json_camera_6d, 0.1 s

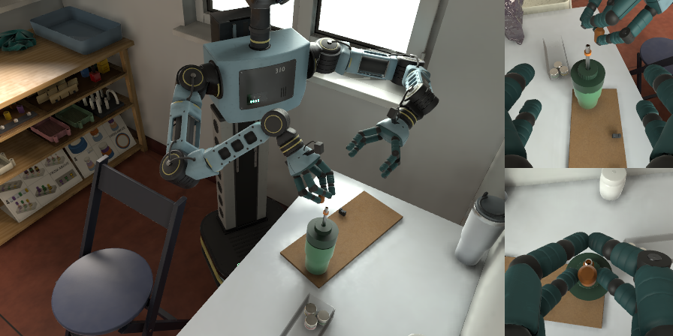R 184 66 1064, 57 82 6, -66 50 -56, 0, tips 19 -7 130, 19 6 130, -19 14 131, -19 -17 131. L 306 -22 1104, -67 73 -9, -64 -51 57, 92, tips 19 54 131, 19 -54 131, -19 -54 131, -19 54 131. Base. Camera 1066, 1 -75 -67
{"right": {"position": [0.184, 0.066, 1.064], "rotation": [0.493, -0.278, -0.825, -0.661, 0.497, -0.562], "gripper": 0.000, "thumb": [0.019, -0.007, 0.130], "index": [0.019, 0.006, 0.130], "middle": [-0.019, 0.014, 0.131], "ring": [-0.019, -0.017, 0.131]}, "left": {"position": [0.306, -0.022, 1.104], "rotation": [-0.370, -0.443, -0.817, -0.641, -0.515, 0.570], "gripper": 0.092, "thumb": [0.019, 0.054, 0.131], "index": [0.019, -0.054, 0.131], "middle": [-0.019, -0.054, 0.131], "ring": [-0.019, 0.054, 0.131]}, "base": [0.000, 0.000, 0.000]}

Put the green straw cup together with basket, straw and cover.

{"right": {"position": [0.195, 0.076, 1.059], "rotation": [0.483, -0.277, -0.831, -0.667, 0.498, -0.554], "gripper": 0.000, "thumb": [0.019, -0.005, 0.130], "index": [0.019, 0.003, 0.129], "middle": [-0.019, 0.010, 0.129], "ring": [-0.019, -0.012, 0.129]}, "left": {"position": [0.306, -0.022, 1.104], "rotation": [-0.370, -0.444, -0.816, -0.641, -0.514, 0.570], "gripper": 0.092, "thumb": [0.019, 0.054, 0.131], "index": [0.019, -0.055, 0.131], "middle": [-0.019, -0.055, 0.131], "ring": [-0.019, 0.054, 0.131]}, "base": [0.000, 0.000, 0.000]}
